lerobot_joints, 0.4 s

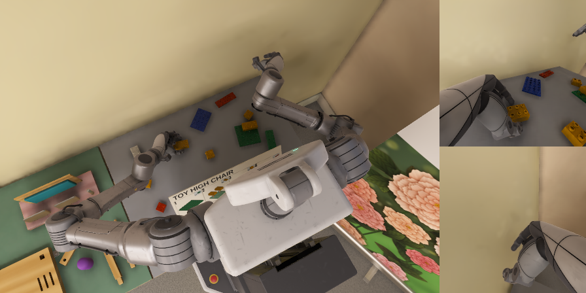R joints 13 38 -33 121 -14 -97 133, 602 -338 203, 67 12 -73, 17 -98 0, 26, tips 14 21 134, 16 80 135, 7 47 80, -11 43 71. L joints 35 53 -88 99 -34 -12 144, 483 85 21, -15 -63 -77, -97 24 0, 27, tips 14 -21 134, 16 -80 135, 7 -47 80, -11 -44 71. Torso joints 815. Base. Camera 16 186 1335, 28 -18 -94, -45 -89 4
{"right_j1.pos": 13.3, "right_j2.pos": 37.7, "right_j3.pos": -33.0, "right_j4.pos": 120.9, "right_j5.pos": -14.2, "right_j6.pos": -96.7, "right_j7.pos": 133.1, "right_grip.pos": 25, "right_thumb_x.pos": 13.8, "right_thumb_y.pos": 21.1, "right_thumb_z.pos": 133.7, "right_index_x.pos": 16.3, "right_index_y.pos": 80.5, "right_index_z.pos": 135.3, "right_middle_x.pos": 6.8, "right_middle_y.pos": 46.8, "right_middle_z.pos": 80.0, "right_ring_x.pos": -11.1, "right_ring_y.pos": 43.2, "right_ring_z.pos": 71.0, "left_j1.pos": 35.2, "left_j2.pos": 53.5, "left_j3.pos": -87.9, "left_j4.pos": 99.5, "left_j5.pos": -34.5, "left_j6.pos": -11.9, "left_j7.pos": 143.5, "left_grip.pos": 26, "left_thumb_x.pos": 13.7, "left_thumb_y.pos": -20.7, "left_thumb_z.pos": 133.9, "left_index_x.pos": 16.4, "left_index_y.pos": -80.1, "left_index_z.pos": 135.1, "left_middle_x.pos": 7.1, "left_middle_y.pos": -46.7, "left_middle_z.pos": 80.2, "left_ring_x.pos": -10.7, "left_ring_y.pos": -43.7, "left_ring_z.pos": 71.2, "t1.pos": 814.7, "forward.pos": 0.0, "left.pos": 0.0, "turn_left.pos": 0.0}

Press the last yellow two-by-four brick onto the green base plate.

{"right_j1.pos": 13.3, "right_j2.pos": 37.7, "right_j3.pos": -33.0, "right_j4.pos": 120.9, "right_j5.pos": -14.2, "right_j6.pos": -96.7, "right_j7.pos": 133.1, "right_grip.pos": 25, "right_thumb_x.pos": 13.6, "right_thumb_y.pos": 21.3, "right_thumb_z.pos": 133.7, "right_index_x.pos": 16.2, "right_index_y.pos": 80.3, "right_index_z.pos": 135.3, "right_middle_x.pos": 6.8, "right_middle_y.pos": 46.9, "right_middle_z.pos": 80.1, "right_ring_x.pos": -11.1, "right_ring_y.pos": 43.1, "right_ring_z.pos": 71.0, "left_j1.pos": 35.2, "left_j2.pos": 53.5, "left_j3.pos": -87.9, "left_j4.pos": 99.5, "left_j5.pos": -34.5, "left_j6.pos": -11.9, "left_j7.pos": 143.5, "left_grip.pos": 16, "left_thumb_x.pos": 15.1, "left_thumb_y.pos": -27.5, "left_thumb_z.pos": 133.9, "left_index_x.pos": 16.4, "left_index_y.pos": -73.3, "left_index_z.pos": 135.2, "left_middle_x.pos": 7.1, "left_middle_y.pos": -46.8, "left_middle_z.pos": 79.5, "left_ring_x.pos": -10.7, "left_ring_y.pos": -43.7, "left_ring_z.pos": 71.3, "t1.pos": 814.7, "forward.pos": -0.2, "left.pos": 0.0, "turn_left.pos": 0.0}
